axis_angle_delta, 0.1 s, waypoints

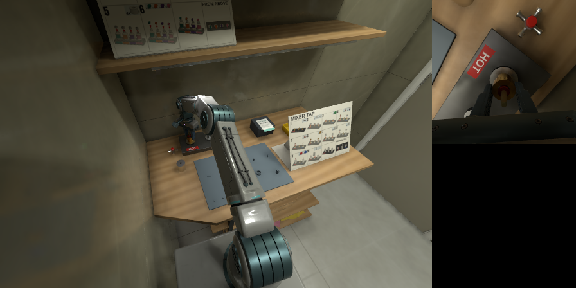R 747 63 82, 0 0 -100, 75 66 0, 37. Base. Head -17 46. Camera 1 127 772, 67 -20 -72, -29 -96 0

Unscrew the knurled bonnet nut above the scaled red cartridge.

position: 0.0 0.1 -0.1; rotation: 0.00 0.00 1.00 6.9; gripper: 5.4
base: 0.0 0.0 0.0
